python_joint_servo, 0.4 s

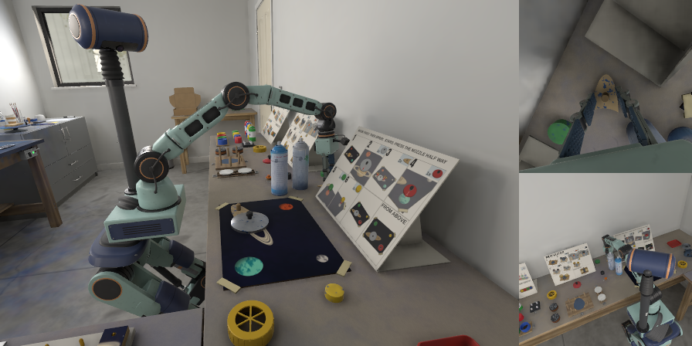R joints -9 50 -5 57 -2 68 50, 695 48 851, 10 -9 -99, -69 -72 0, 46. Torso joints 221. Base. Camera 254 -898 1256, 15 93 -34, 99 -17 -3
arm.servo_j([-0.157, 0.875, -0.088, 1.002, -0.035, 1.179, 0.881])
arm.gripper.move(0.046)
torso.move(0.221)
base.move(0.000, 0.000, 0.000)

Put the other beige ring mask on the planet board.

arm.servo_j([-0.157, 0.876, -0.088, 0.999, -0.035, 1.181, 0.881])
arm.gripper.move(0.008)
